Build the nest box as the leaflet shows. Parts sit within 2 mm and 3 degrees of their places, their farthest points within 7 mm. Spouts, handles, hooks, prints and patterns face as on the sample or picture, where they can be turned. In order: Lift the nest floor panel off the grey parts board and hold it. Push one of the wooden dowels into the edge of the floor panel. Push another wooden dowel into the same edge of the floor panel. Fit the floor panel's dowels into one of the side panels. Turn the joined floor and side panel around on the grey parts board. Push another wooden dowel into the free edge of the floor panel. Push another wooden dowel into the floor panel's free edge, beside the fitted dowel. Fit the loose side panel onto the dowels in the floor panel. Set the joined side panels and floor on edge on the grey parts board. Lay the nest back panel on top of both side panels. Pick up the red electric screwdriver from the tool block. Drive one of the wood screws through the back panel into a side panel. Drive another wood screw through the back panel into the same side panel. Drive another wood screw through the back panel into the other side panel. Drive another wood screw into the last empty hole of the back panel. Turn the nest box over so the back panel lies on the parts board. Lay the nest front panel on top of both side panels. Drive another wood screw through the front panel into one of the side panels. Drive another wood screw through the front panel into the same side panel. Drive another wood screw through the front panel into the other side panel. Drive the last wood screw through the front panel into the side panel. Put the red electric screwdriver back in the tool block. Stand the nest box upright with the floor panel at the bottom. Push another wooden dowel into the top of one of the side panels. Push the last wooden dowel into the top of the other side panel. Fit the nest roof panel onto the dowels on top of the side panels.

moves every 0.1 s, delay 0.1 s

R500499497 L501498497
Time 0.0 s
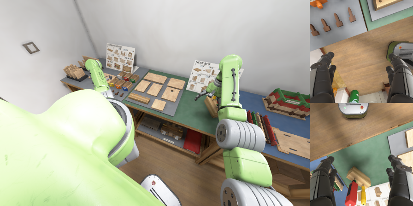C548 R583621358500600500427500568126t518426647i518574647m482574647r482426647e565579285 L399650408500600500573500432126t518574647i518426647m482426647r482574647e436599341 E543548

B501502501
L500499498 B503506503
B506512505
B510518508
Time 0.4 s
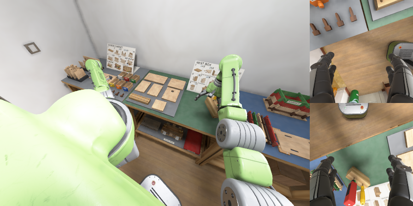C548 R582621358500600500427500568126t518426647i518574647m482574647r482426647e565579285 L399650409500600500573500432126t518574647i518426647m482426647r482574647e435599342 E543548

B513524511
B516529514
B518534516
B520538518
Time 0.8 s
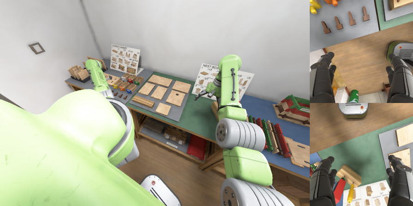C548 R582621358500600500427500568126t518426647i518574647m482574647r482426647e565578283 L399650409500600500573500432126t518574647i518426647m482426647r482574647e436598340 E543548

B522542520
B524546521
B526549523
B527551524
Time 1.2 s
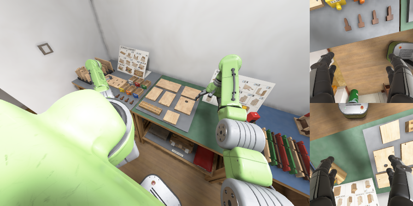C548 R582621358500600500427500568126t518426647i518574647m482574647r482426647e566579282 L399650409500600500573500432126t518574647i518426647m482426647r482574647e437599340 E543548

B527552525
B527553525
B528553525
B528553524
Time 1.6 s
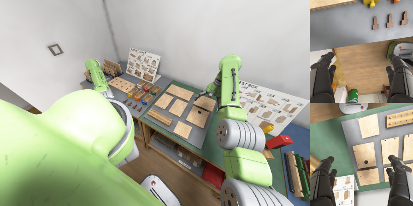C548 R582621358500600500427500568126t518426647i518574647m482574647r482426647e566579281 L399651408500600500573500432126t518574647i518426647m482426647r482574647e437599338 E543548

B527552524
B526550523
L501498497 B525547522
B523544521
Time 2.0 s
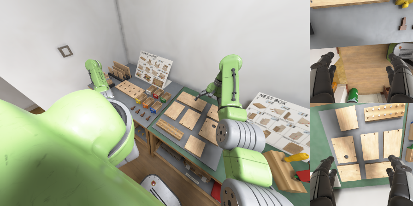C548 R583621357500600500427500568126t518426647i518574647m482574647r482426647e566579281 L399651408500600500573500432126t518574647i518426647m482426647r482574647e437599338 E543548

B521540519
B519536517
B517531515
B514526512
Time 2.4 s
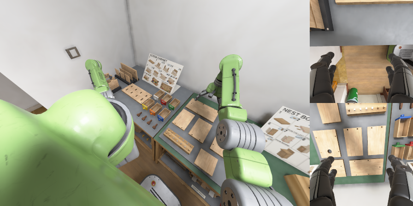C548 R583621357500600500427500568126t518426647i518574647m482574647r482426647e566579282 L399651408500600500573500432126t518574647i518426647m482426647r482574647e437599339 E543548

B511520509
B508515507
B505509505
hold
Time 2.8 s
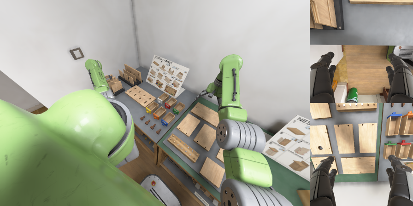C549 R583621357500600500427501568126t518426647i518574647m482574647r482426647e566579283 L399651408500600499573500432126t518574647i518426647m482426647r482574647e436599339 E543548

hold
hold
E490504
E465514
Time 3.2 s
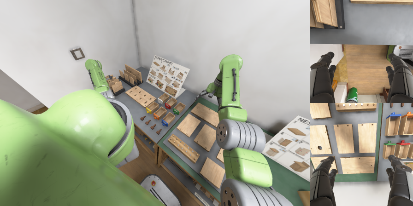C548 R583621358500600500427500568126t518426647i518574647m482574647r482426647e565579285 L399650408500600500573500432126t518574647i518426647m482426647r482574647e435599341 E543548

E431527
E400539
E382546
E380546
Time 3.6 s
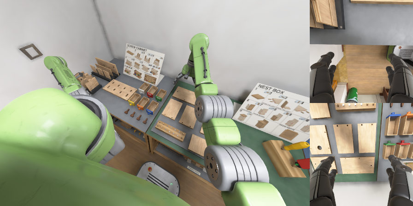C555 R541619378500600500410500543126t518426647i518574647m482574647r482426647e546576303 L351649372500600500590500457126t518574647i518426647m482426647r482574647e406597318 E526555

E396540
E428528
hold
hold
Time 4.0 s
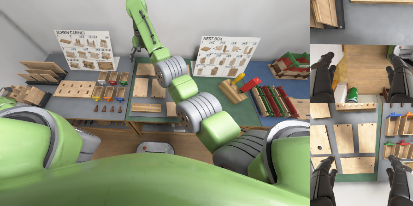C564 R478616385500600500400500503126t518426647i518574647m482574647r482426647e513574318 L307646301500600500600500497126t518574647i518426647m482426647r482574647e379594275 E502564

hold
hold
hold
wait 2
R502496498 L502496499
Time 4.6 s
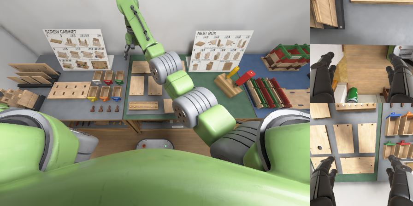C565 R474616384500600500400500499126t518426647i518574647m482574647r482426647e511574319 L305645295500600500600500501126t518574647i518426647m482426647r482574647e378594271 E500565

R502490498e499489501 L502489499e499488501
R502481497e499481500 L502481499e499480501
R502475497e499476500 L502474498e499476501
R502476497e498476501 L503475497e499477501
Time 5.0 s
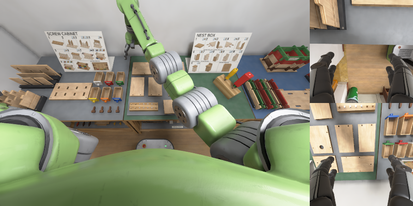C565 R474615384500600500400500499126t518426647i518574647m482574647r482426647e511574318 L305645295500600500600500501126t518574647i518426647m482426647r482574647e378595271 E500565

R502477497e498477501 L503477498e499477501
R502479498e499478501 L503479499e499477501
R501482498e499480500 L502482499e500478501
R502489498e499487500 L502489498e500483500
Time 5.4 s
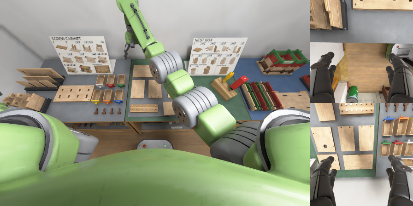C565 R474615384500600500400500499126t518426647i518574647m482574647r482426647e511574319 L305644295500600500600500501126t518574647i518426647m482426647r482574647e378595271 E500565

Le500492500
R502500497
hold
hold
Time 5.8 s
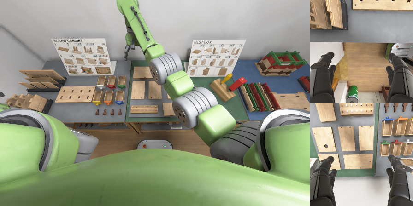C565 R474616384500600500400500499126t518426647i518574647m482574647r482426647e511574319 L305646295500600500600500501126t518574647i518426647m482426647r482574647e378595271 E500565

R501498498
R501498500501504501500
R500498503503508502500
R497497508506515505500 L502498499
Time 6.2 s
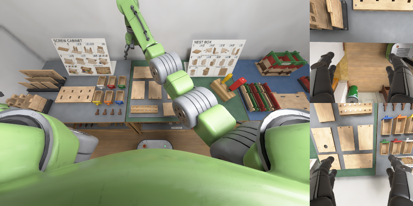C565 R473616385499600501400499503126t518426647i518574647m482574647r482426647e511574319 L305646295500600500600500501126t518574647i518426647m482426647r482574647e378594271 E500565

R492495514508522508500
R488493520509528511500
R484491525510531514500
R480489527511530517500
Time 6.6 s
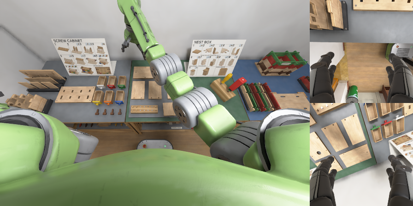C565 R468614393489598515408485537126t518426647i518574647m482574647r482426647e511576319 L305646295500600500600500501126t518574647i518426647m482426647r482574647e378594271 E500565

R477486528511528520500
R473482527510526523500
R471478525508524526500
R468473522506521529500
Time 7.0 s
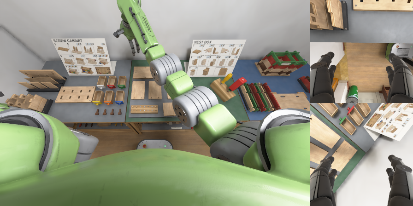C565 R456608406471589536440454566126t518426647i518574647m482574647r482426647e511576319 L305646295500600500600500501126t518574647i518426647m482426647r482574647e378594271 E500565

R467470518504519531500
R467467514501516533500
R467464510499514535500
R469461506497512536500
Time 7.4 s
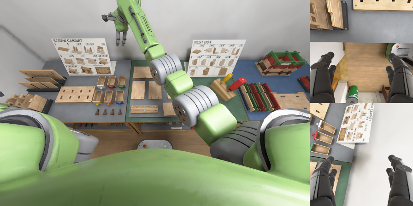C565 R441594415446568549487435575126t518426647i518574647m482574647r482426647e511576319 L305646295500600500600500501126t518574647i518426647m482426647r482574647e378594271 E500565

R471459503495509537500
R475457501493507537500
R480456500491506536500
R484455499489505536500
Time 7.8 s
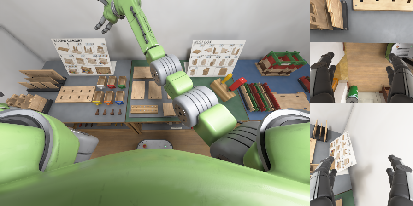C565 R428576417425538554530448580126t518426647i518574647m482574647r482426647e511577319 L305646295500600500600500501126t518574647i518426647m482426647r482574647e378594271 E500565

R489455499488505536500
R494457500487504536500
R499458501486503535500
R505460502485503534500
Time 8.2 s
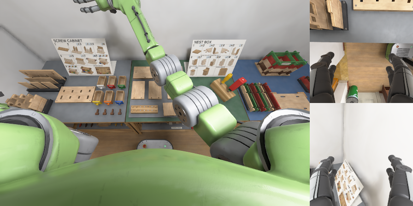C565 R423557418417506555554487583126t518426647i518574647m482574647r482426647e511577319 L305646295500600500600500501126t518574647i518426647m482426647r482574647e378594271 E500565

R509462504485503534500
R513466506485503534500
R517468508484503534500
R521474510483503533500
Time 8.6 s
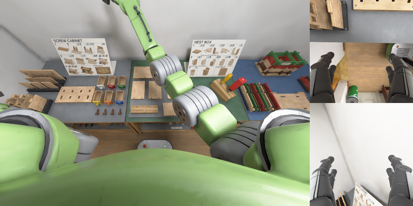C565 R427540422423479561552535578126t518426647i518574647m482574647r482426647e511577319 L305646295500600500600500501126t518574647i518426647m482426647r482574647e378594271 E500565

R525477512483504533500
R530482514483505532500
R533486516482506532500
R536492517482507532500
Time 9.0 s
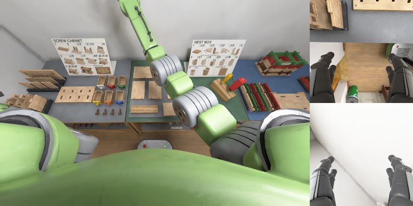C565 R438531430442464573529574560126t518426647i518574647m482574647r482426647e511577319 L305646295500600500600500501126t518574647i518426647m482426647r482574647e378594271 E500565

R536497515484508530500
R524499508490506518500
hold
R502498497500501501500
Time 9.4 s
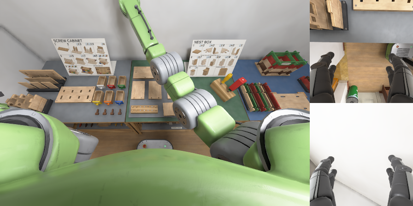C565 R450530436461462584505590543126t518426647i518574647m482574647r482426647e511573318 L305646295500600500600500501126t518574647i518426647m482426647r482574647e378594271 E500565

hold
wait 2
R503499497
L503498498
L504497497
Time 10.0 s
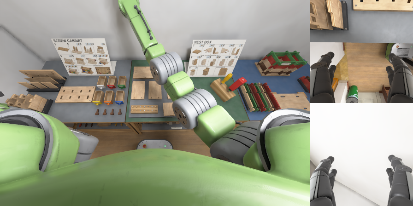C565 R450530436462462584505590543126t518426647i518574647m482574647r482426647e511573318 L305646295500600500600500501126t518574647i518426647m482426647r482574647e378594271 E500565

L504497497
hold
hold
R517503504493502513500
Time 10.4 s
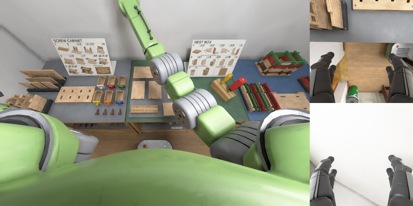C565 R450530436462462584505590543126t518426647i518574647m482574647r482426647e511573318 L306645295500600500600500501126t518574647i518426647m482426647r482574647e378595271 E500565

R531508511485505527500e500487498 Le499498501
R533514512482505532500
R530518510482505532500
R526524508481504532500
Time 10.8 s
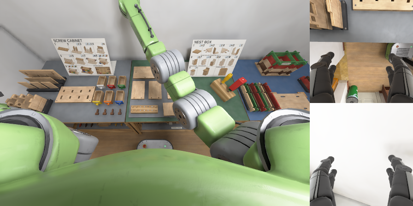C565 R460534441477468592477594527126t518426647i518574647m482574647r482426647e512570317 L306645295500600500600500501126t518574647i518426647m482426647r482574647e378595271 E500565

R521527506481504532500e497493500
R517532504480504531500e497497501
R513534502480503531500e497499502
R509537499480503531500e498498501
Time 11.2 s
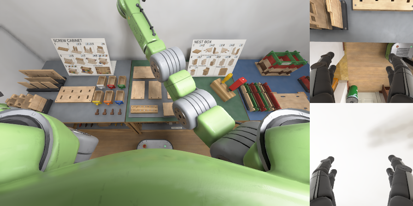C565 R469546445493489599436577504126t518426647i518574647m482574647r482426647e511568317 L306645295500600500600500501126t518574647i518426647m482426647r482574647e378595271 E500565

R506539495479503530500e498496501
R502540491478504529500e498495501
R499541488477505529500e497499503
R495541484476505528500e498498502
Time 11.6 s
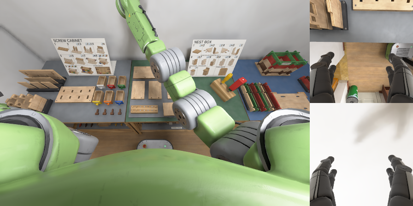C565 R471565444496518598408538489126t518426647i518574647m482574647r482426647e511568316 L306645295500600500600500501126t518574647i518426647m482426647r482574647e378595271 E500565

R492541481475505527500e499494501
R491540476474507526500e499492501
R492540472473509524500e499494501
R493537468473510522500e498498502
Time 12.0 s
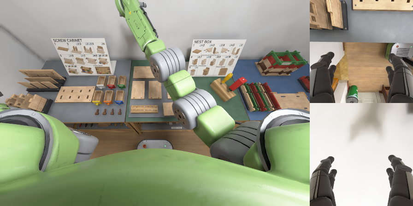C565 R467584437490551586401494492126t518426647i518574647m482574647r482426647e511568317 L306645295500600500600500501126t518574647i518426647m482426647r482574647e378595271 E500565

R494534464473512520500e499498502
R496532461472515518500e498494501
R500529460472517515500e498495502
R504525458472520511500e498498504 Le499497501
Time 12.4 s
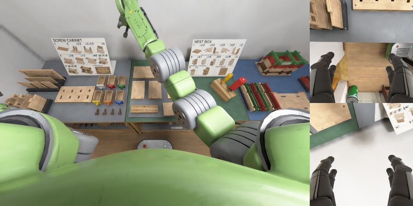C565 R463601421484577562408465520126t518426647i518574647m482574647r482426647e511568316 L306645295500600500600500501126t518574647i518426647m482426647r482574647e378595271 E500565

R508522458473523509500e498497504
R511516460475525506500
R515514461477527503500e499493501
R517509463479529500500e498495502
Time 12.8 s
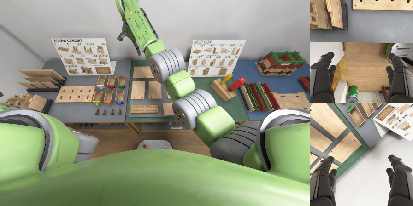C565 R465612403487594532428469562126t518426647i518574647m482574647r482426647e511569317 L306645295500600500600500501126t518574647i518426647m482426647r482574647e378595271 E500565

R517507466481531498500e498495502
R516504471484529497500e498496502
R514502477488525496500e499495502
R511501484492519497500e499495502
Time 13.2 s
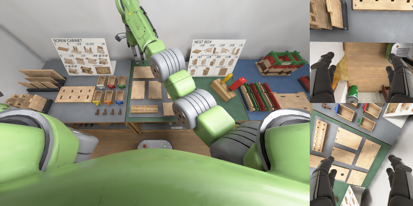C565 R471615388496600508463491592126t518426647i518574647m482574647r482426647e511568317 L306645295500600500600500501126t518574647i518426647m482426647r482574647e378595271 E500565

R508500490495512498500e499495502
R506500494
hold
R502499498500500499500
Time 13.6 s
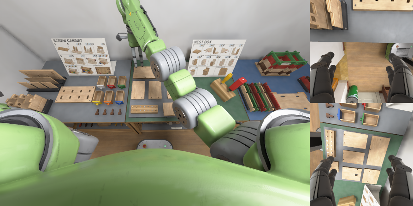C565 R473616384500600500481500598126t518426647i518574647m482574647r482426647e512568317 L306645295500600500600500501126t518574647i518426647m482426647r482574647e378595271 E500565

hold
hold
hold
hold
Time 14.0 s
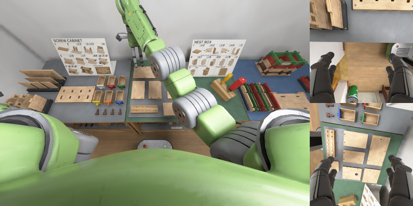C565 R474616384501600500481500598126t518426647i518574647m482574647r482426647e511567317 L306645295500600500600500501126t518574647i518426647m482426647r482574647e378595271 E500565

R503499497
R504499496
R503499496
hold
hold
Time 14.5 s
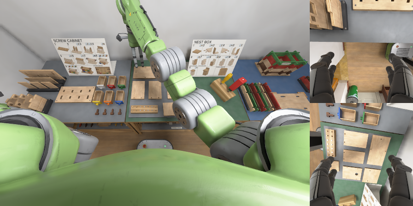C565 R474616383501600500481500598126t518426647i518574647m482574647r482426647e512568317 L306645295500600500600500501126t518574647i518426647m482426647r482574647e378595271 E500565

hold
R505503495500498501500 Lt500495500i500505500m500505500r500495500
R509507491500495501500 Lt500490500i500510500m500510500r500490500
R515514484500491500500 Lt500488500i500512500m500512500r500488500
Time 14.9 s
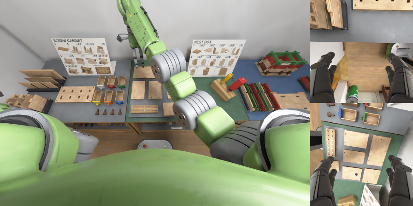C565 R475617382500600500479500598126t518426647i518574647m482574647r482426647e512569316 L306645295500600500600500501126t518571647i518429647m482429647r482571647e378595271 E500565

R521520477500487500500 Lt500490500i500511500m500511500r500489500
R526527472500483500500 Lt500493500i500511500m500511500r500489500
R528530469500480500500 Lt500495500i500511500m500511500r500489500
R529532468499480499500 Lt500495500i500511500m500511500r500489500
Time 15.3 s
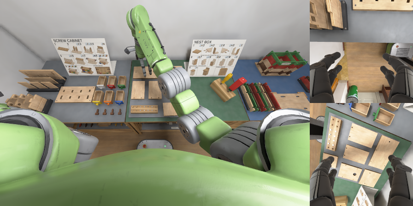C565 R484627373499600501459499591126t518426647i518574647m482574647r482426647e519581308 L306645295500600500600500501099t518558647i518443647m482443647r482557647e378595271 E500565

R529532468499480499500 Lt500494500i500511500m500511500r500489500
R529532469499480499500 Lt500493500i500511500m500511500r500489500
R529533469499480499500 Lt500492500i500511500m500511500r500489500
R529533469499479500500e520521467 Lt500491500i500505500m500505500r500495500
